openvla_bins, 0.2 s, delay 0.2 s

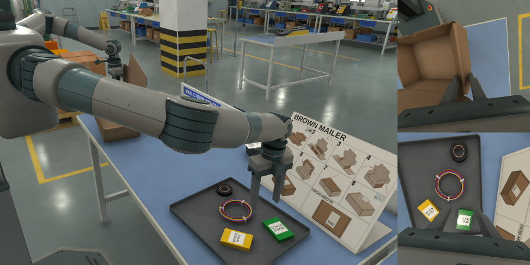R 208 216 957, -2 90 44, 91 -16 38, 74. L -430 -188 1625, -1 90 43, -50 -38 78, 32. Base. Camera 684, 1 -90 -43

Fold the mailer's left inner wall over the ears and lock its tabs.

131 129 125 128 129 129 147 128 128 128 128 128 128 63 128 128 128
